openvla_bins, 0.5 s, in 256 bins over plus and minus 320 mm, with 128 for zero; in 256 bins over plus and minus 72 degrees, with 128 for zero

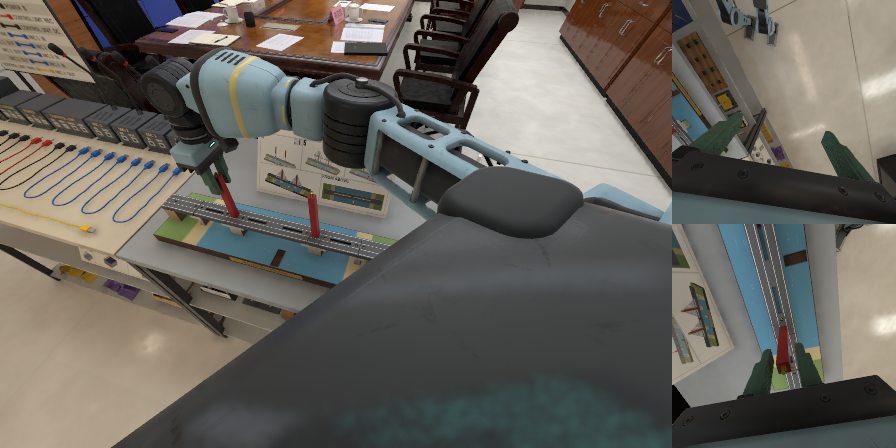R -260 -91 585, 0 63 78, -28 75 -60, 30. L -420 156 145, 0 63 78, -79 48 -39, 110. Base. Head -38 51. Camera 1392, 0 -63 -78

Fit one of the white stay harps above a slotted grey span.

128 123 122 128 128 128 70 128 128 128 128 128 128 255 128 128 128 128 128
